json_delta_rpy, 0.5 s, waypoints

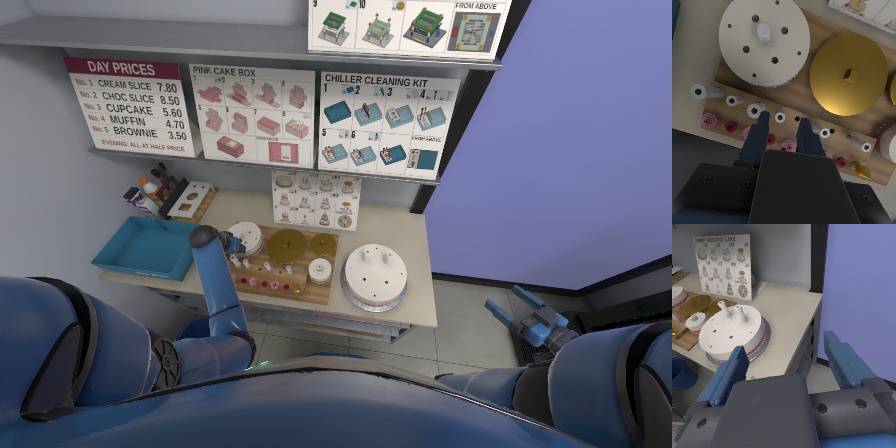R 332 -464 291, 81 42 -40, 46 -89 0, 94. L 490 409 184, 34 3 -94, 9 -100 1, 36. Base. Camera 102 5 940, 58 4 -82, 7 -100 0

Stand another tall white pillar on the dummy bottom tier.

{"left": {"position": {"x": -3.1, "y": 45.2, "z": -39.9}, "rotation": {"roll": 0.1, "pitch": 0.1, "yaw": 2.6}}, "base": {"forward": 0.2, "left": 0.0, "turn_left": 0.0}}
